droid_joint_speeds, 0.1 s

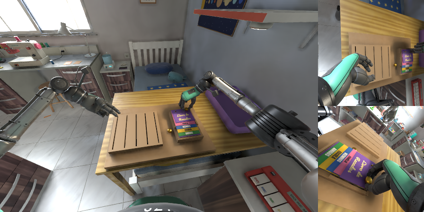R joints 66 27 -55 45 95 -85 -85, 574 -187 87, -1 0 -100, -8 100 0, 20, tips 14 26 125, 24 62 126, 6 60 126, -10 40 66, -21 39 59. L joints 31 50 -20 100 88 -88 67, 451 193 188, -38 -81 -45, -67 -9 73, 21, tips 11 -37 124, 21 -80 125, 4 -67 125, -10 -40 66, -22 -39 59. Torso joints 333. Base. Head -2 41. Camera 104 -2 555, 73 -2 -69, -3 -100 0

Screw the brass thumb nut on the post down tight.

[-0.41, 0.57, 0.12, 1.11, -0.19, 0.78, 1.41, 0.96, 0.001, 0.035, -0.009, -0.004, -0.039, -0.003, 0.000, 0.000, 0.000, 0.000, 0.000, 0.000, 0.000, 0.000, 0.000, 0.00, 0.00, 0.00, 0.01, 0.00, 0.00, 0.00, 0.78, 0.000, 0.000, 0.000, 0.000, 0.000, 0.000, 0.000, 0.000, 0.000, 0.000, 0.000, 0.000, 0.000, 0.000, 0.000, -0.001, 0.000, 0.000, 0.00, 0.00, 0.00]
